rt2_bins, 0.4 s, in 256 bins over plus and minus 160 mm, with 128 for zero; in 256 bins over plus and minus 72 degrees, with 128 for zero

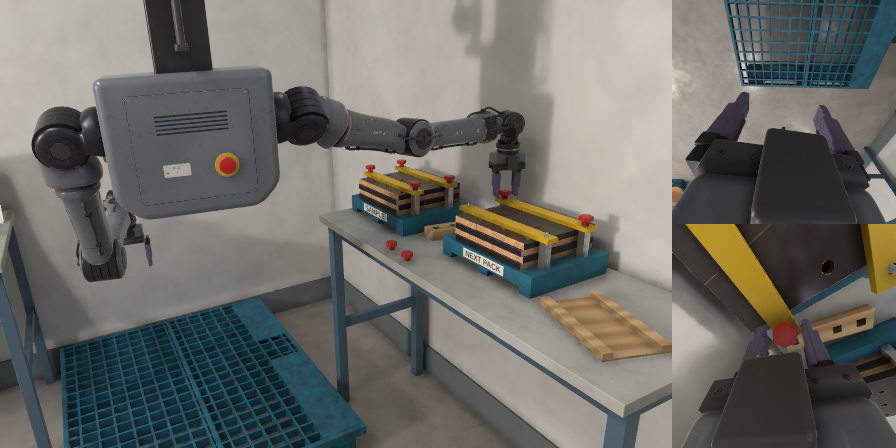R 210 -907 1016, 0 0 -100, 21 98 0, 48. L 525 214 848, 0 0 -100, 0 -100 0, 94. Base. Camera -1144 42 1501, 90 -27 -34, -30 -95 -5

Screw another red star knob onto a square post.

0 128 128 132 128 128 183 125 128 128 128 128 128 128 0 128 128 128
